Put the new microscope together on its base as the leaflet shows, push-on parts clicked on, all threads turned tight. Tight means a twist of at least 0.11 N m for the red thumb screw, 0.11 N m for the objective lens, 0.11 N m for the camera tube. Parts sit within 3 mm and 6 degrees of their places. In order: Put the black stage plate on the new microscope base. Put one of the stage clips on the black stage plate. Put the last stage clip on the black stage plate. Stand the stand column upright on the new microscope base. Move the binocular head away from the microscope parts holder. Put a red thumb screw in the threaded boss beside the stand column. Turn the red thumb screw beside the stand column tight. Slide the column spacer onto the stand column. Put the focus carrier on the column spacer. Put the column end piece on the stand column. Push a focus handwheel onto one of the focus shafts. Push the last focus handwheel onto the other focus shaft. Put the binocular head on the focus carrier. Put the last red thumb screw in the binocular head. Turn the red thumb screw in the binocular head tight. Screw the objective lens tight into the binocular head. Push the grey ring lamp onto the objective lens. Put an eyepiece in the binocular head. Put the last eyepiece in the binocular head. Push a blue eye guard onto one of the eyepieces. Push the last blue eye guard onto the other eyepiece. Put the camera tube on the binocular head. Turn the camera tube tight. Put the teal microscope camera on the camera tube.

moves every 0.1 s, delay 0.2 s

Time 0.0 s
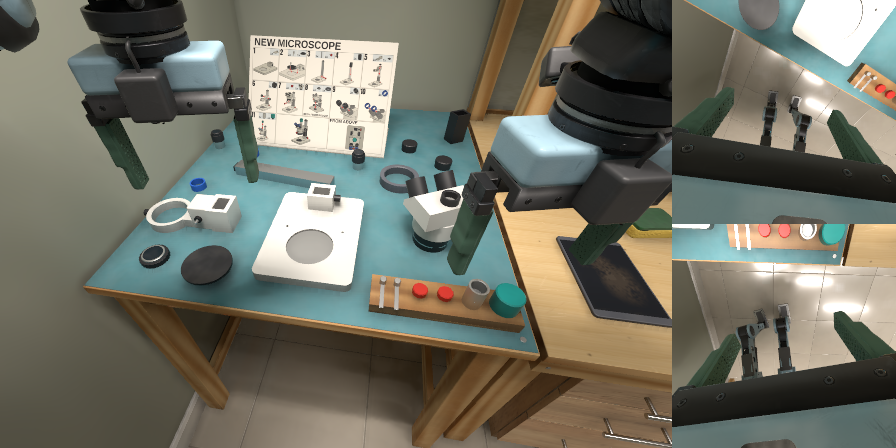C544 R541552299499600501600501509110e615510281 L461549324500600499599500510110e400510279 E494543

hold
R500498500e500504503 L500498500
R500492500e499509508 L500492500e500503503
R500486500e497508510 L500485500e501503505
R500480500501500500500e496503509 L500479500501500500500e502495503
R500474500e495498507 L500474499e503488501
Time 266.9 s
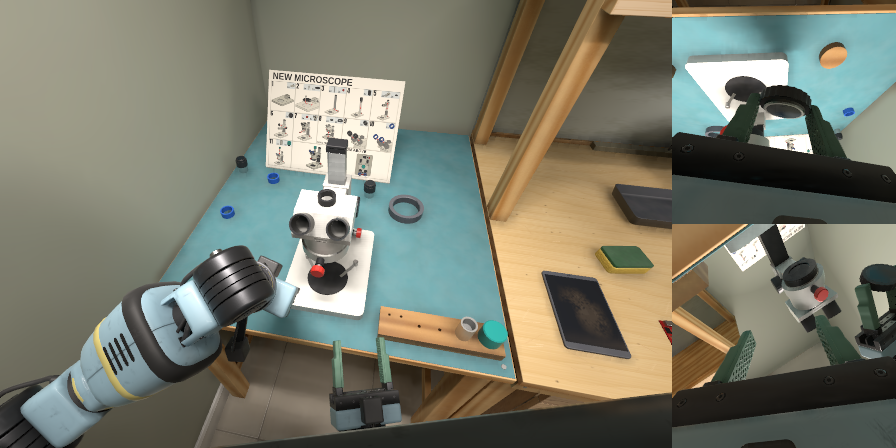C547 R509635311493462592403482486071e579623240 L472622327503587549411479542054e405601271 E494547

L524496489500518502500e499484515
L525496490500518502500e502486514
L525498491500519502500e501484515
L524499491501519502500e502486513
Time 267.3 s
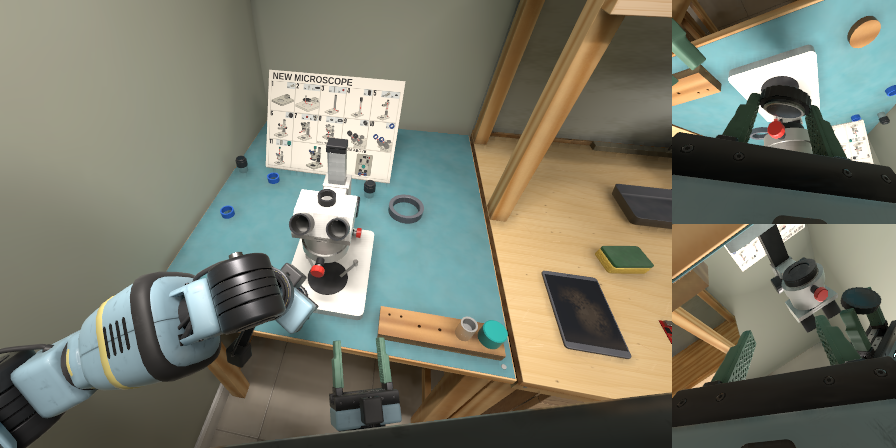C547 R509635311493462592403482486071e579623240 L483620322514587547427477565054e405594278 E494547

L524499492502519501500e502486513
L524502492502519501500e501481515
L524504494502519501500e501476518
L524506496503519501500e502473518
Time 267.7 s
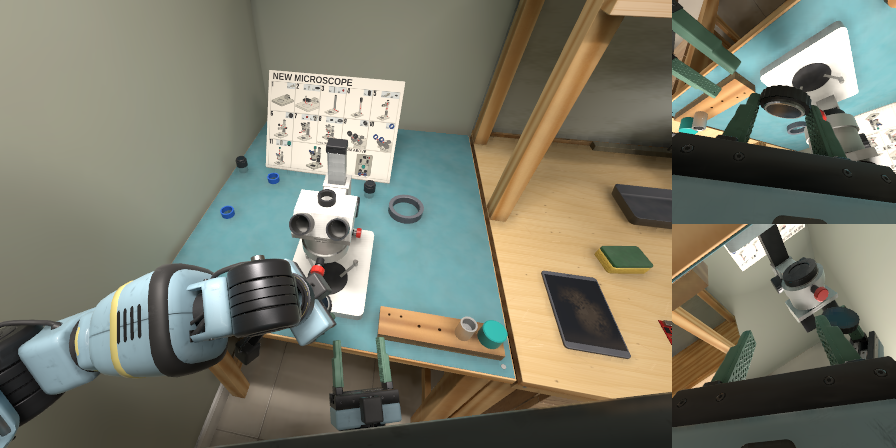C547 R509636311493462592403482486071e579623240 L494620318525587543449474582054e406587284 E494547

L522510497504518500500e504475516
L520512500504517500500e505480513
L519515502504516500500e507485510
L517516503505515500500e508486509
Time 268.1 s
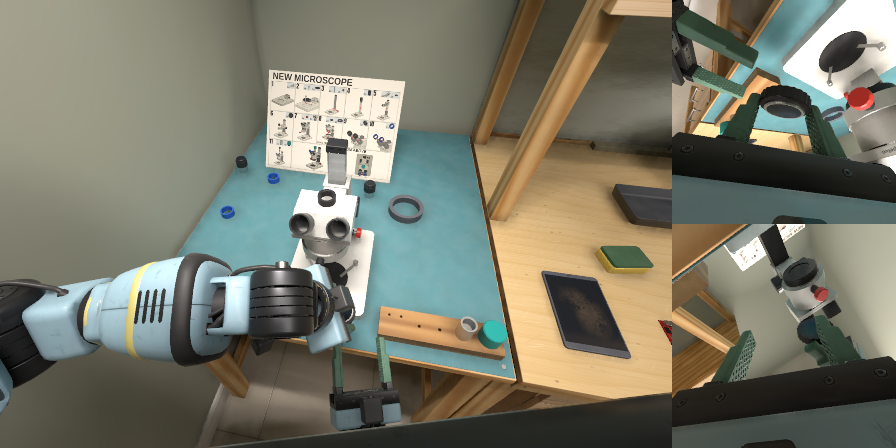C547 R509635311493462592403482486071e579623240 L505625317536585539477468592054e408576291 E494547

L513515504504512500500e507488508
L506509503502506500500e504494504
L502503501501502500500e501497502
Le500499500
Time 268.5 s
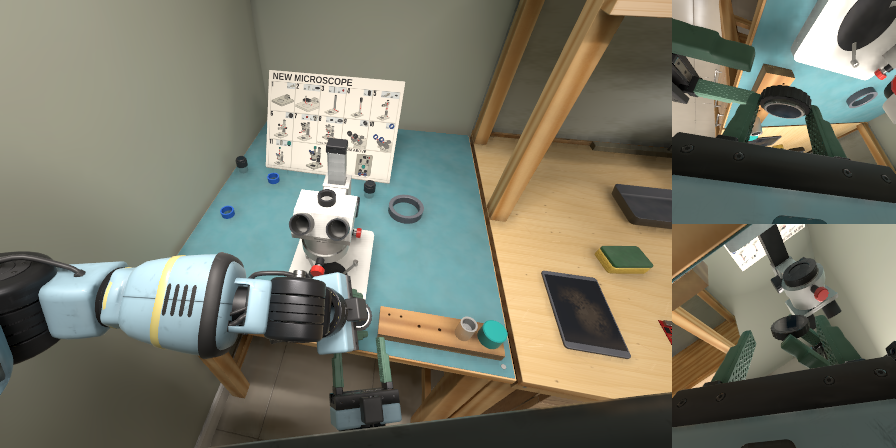C547 R509636311493462592403482486071e579623240 L510631318543583536493463593054e411572294 E494547

hold
R500499501500500499500
R500497508501501498500
R500493516501502497500
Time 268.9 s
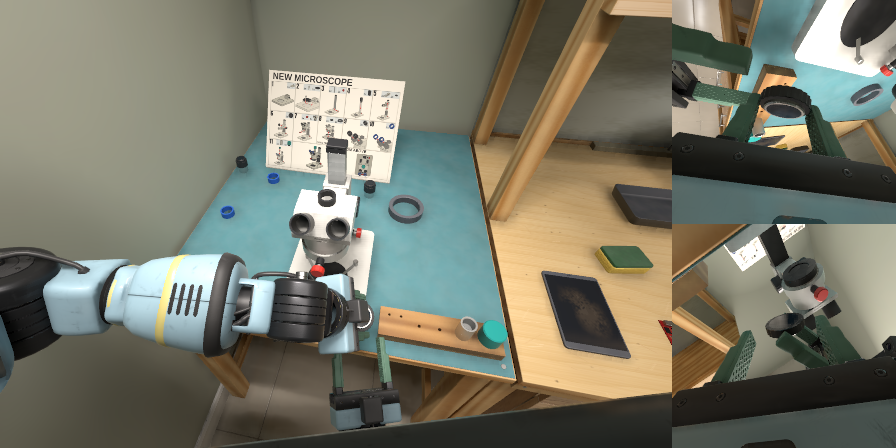C547 R509635311493462592403482486071e579623240 L511631318543583537493463592054e411572294 E494547

R499491520501501497500
R499491520
R499492519500500500500
R499493516
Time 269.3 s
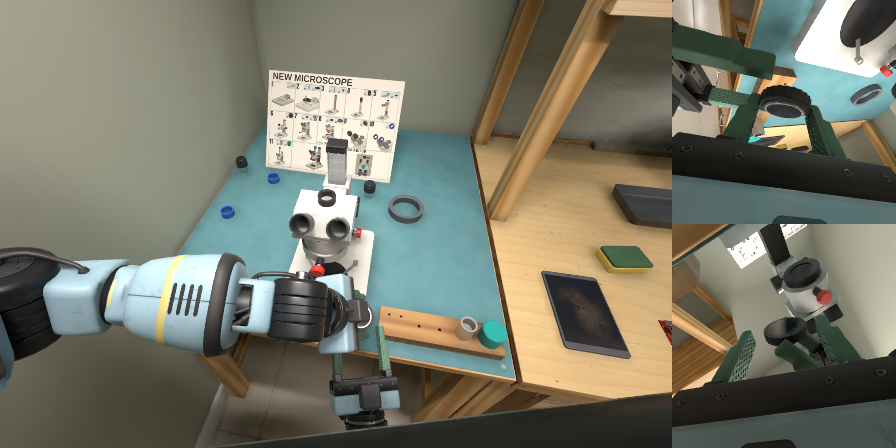C547 R509632318493461592402486487071e579623244 L511631318543583537493463593054e411572294 E494547

R499495509
hold
R500501500
hold
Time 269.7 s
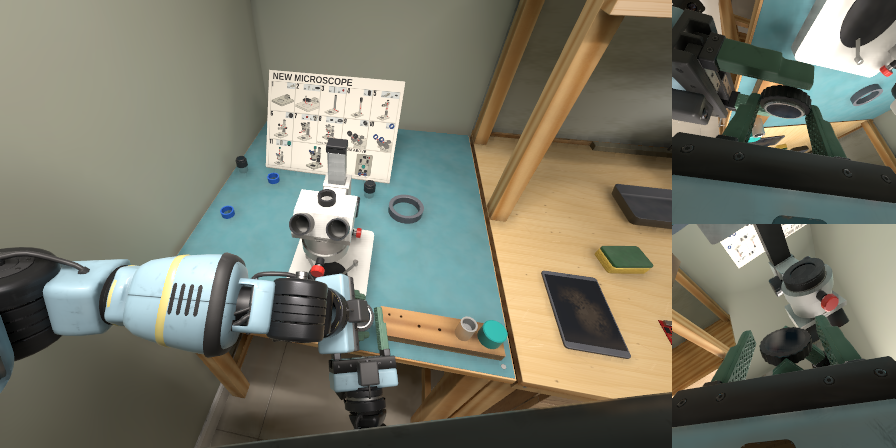C547 R509630324493461592402486487071e579622246 L510631318543583536493463593054e411572294 E494547

R500500500500500500474
hold
hold
hold
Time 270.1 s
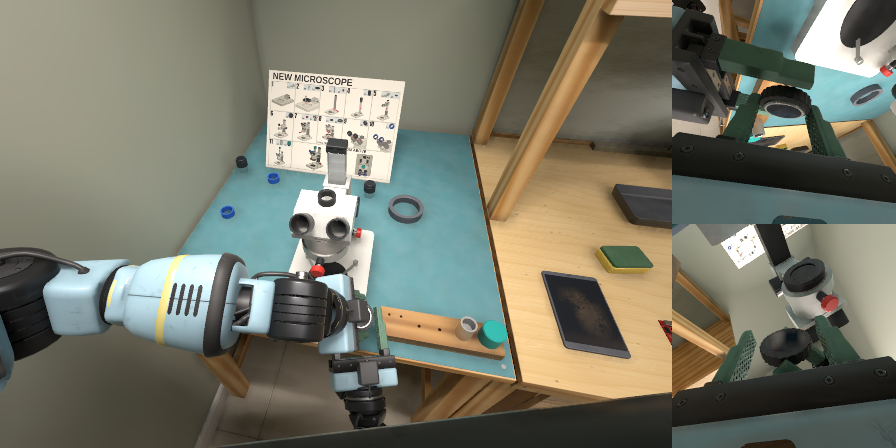C547 R509630324493461592402486487056e578622246 L510631318543583537493463593054e411572294 E494547

hold
hold
L500500500500500500517
hold
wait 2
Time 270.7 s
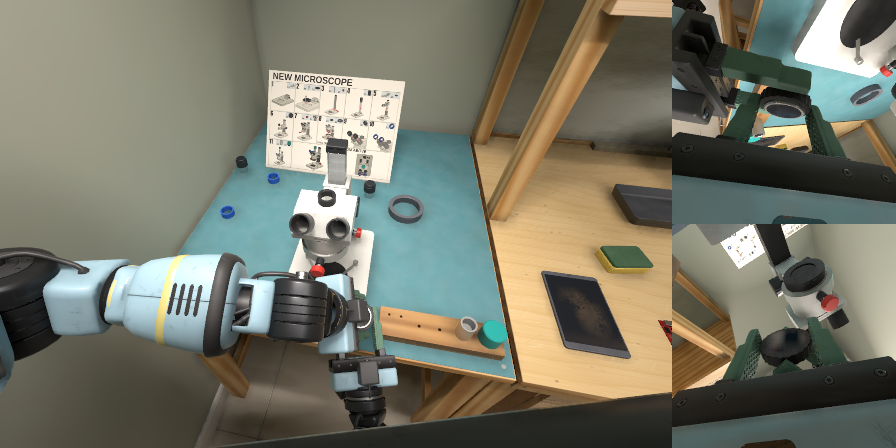C547 R509630324493461592402486487054e578622246 L510631318543583537493463593062e411572294 E494547

L497494497e497491503
L492484493e493475507
L488476489e491462508
L486471487500500501500e490454508
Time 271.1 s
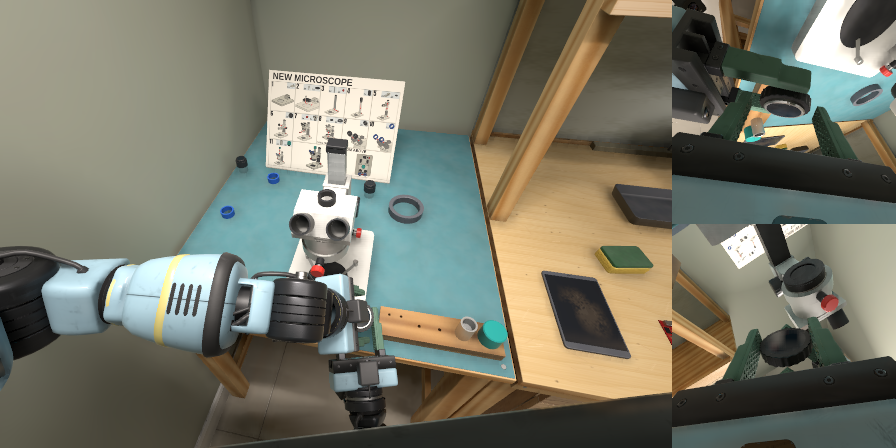C547 R509630323493461592402486487054e579622246 L509628317543583537493462592071e409567296 E494547

R500497498498499499500 L485471489500501504500e496448508
R499492494493498497500 L484473494501501510500e506445508
R501488500492496496500 L484475500503502515500e512450506
R504491514493492497500 L483480504504503517500e513460504
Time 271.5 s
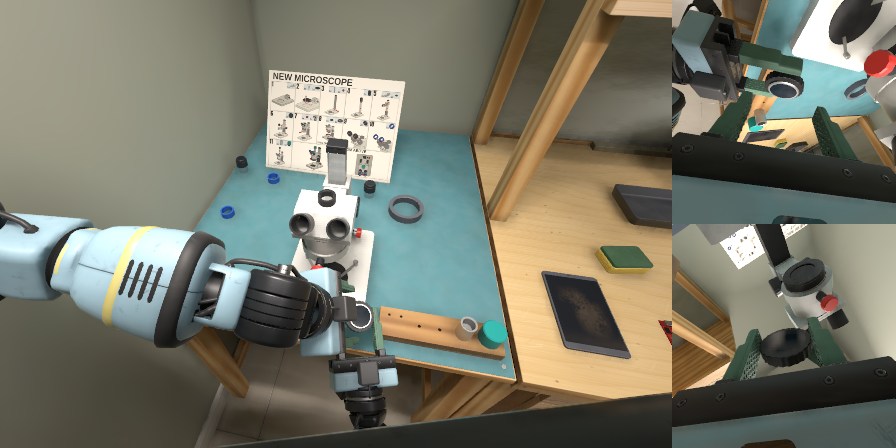C547 R509629323492464593402487486054e581622245 L503617313540584537495462592071e408545299 E494547

R502498524495491498500 L481485507504504518500
R498504527495494498500e507494519 L480486509504504519500
R491510526493498496500 L478487509504503518500
R483518523491502492500 L476489508504502518500
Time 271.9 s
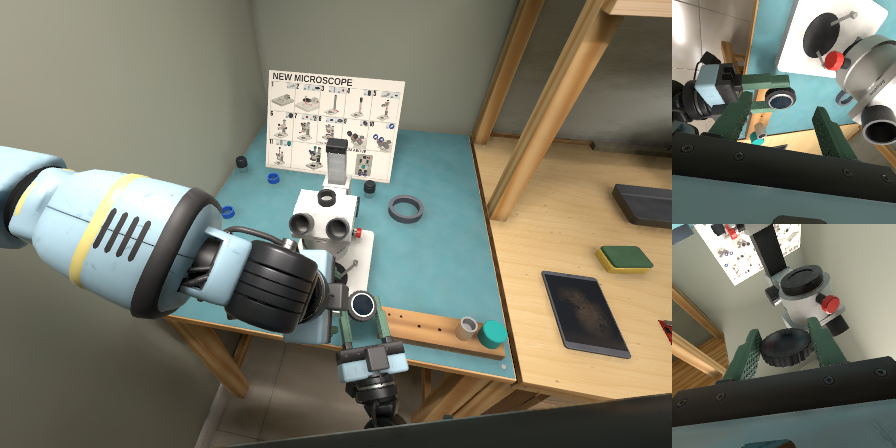C547 R509626329481474595403489478054e588619250 L495608315519589541510457589071e413529300 E494547

R476520525489505491500 L472492504505500517500
R474516531489506491500 L466494501506497516500
R476509537491505493500 L460500496505493512500
R481502539494503495500 L457506491504489507500
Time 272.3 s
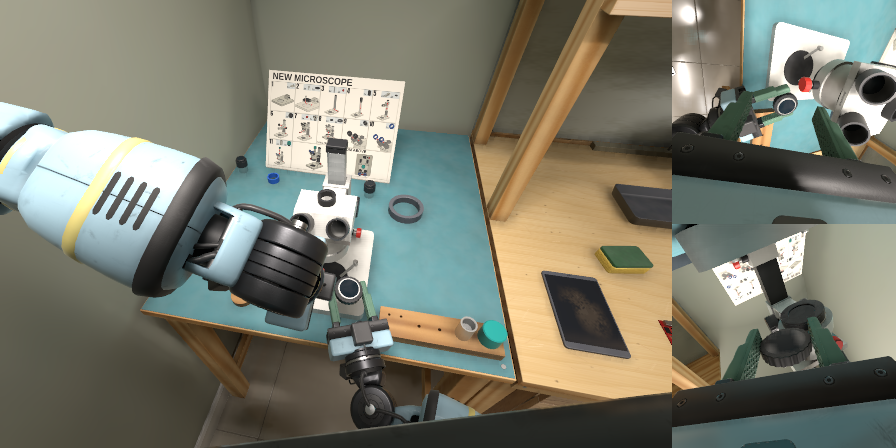C547 R500634343484491598401498484054e575621255 L482604318494587548524454586071e416521299 E494547

R486497535497502497500 L458507492503488503500
R491496526 L464504498502491501500
R495497515 L470500504500494500500
L476497507500497500500
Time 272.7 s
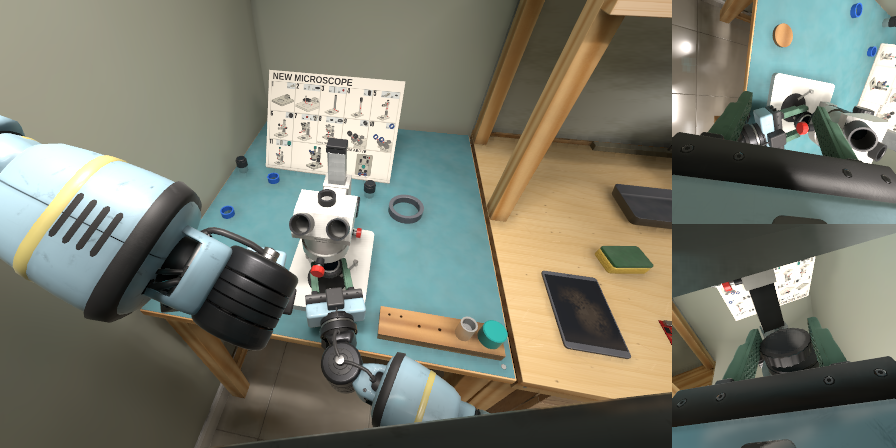C547 R494634357488497599401502488054e564620263 L466606315481584550515452586071e408521296 E494547

L485496506500499500500
L494498503
R501500500 L499500501
hold
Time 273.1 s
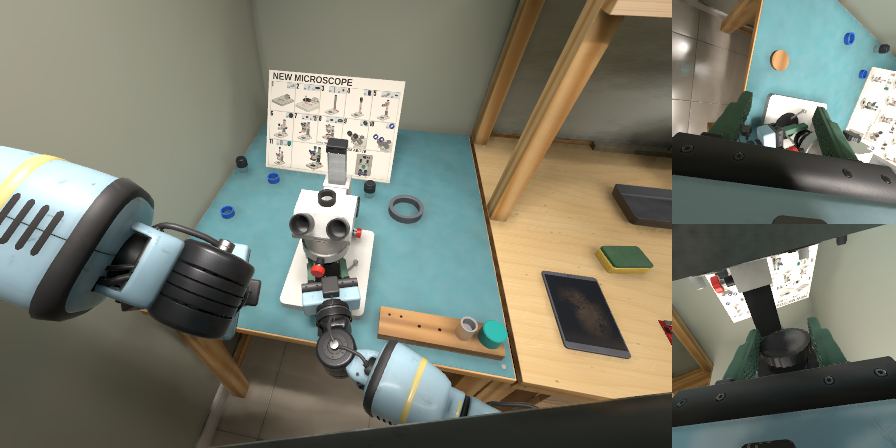C547 R493634359488497599401502488054e564619264 L457604318480584550512452587071e401519293 E494547

hold
L507498503502496496481
L514496506505493492500
L517495508506491490500
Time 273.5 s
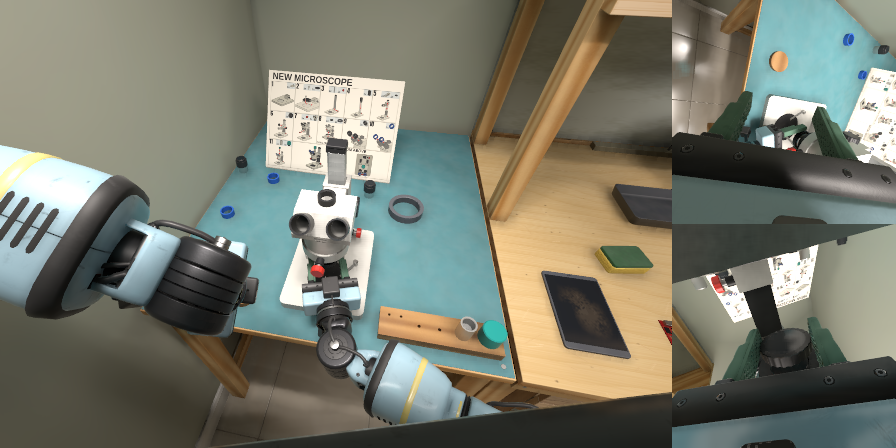C547 R493634359488497599401502488054e564619264 L457605318480584550511451587070e401520293 E494547

L517494508506491490500
L518494507505492489500
L518495507505492489500
L518495508505491489500
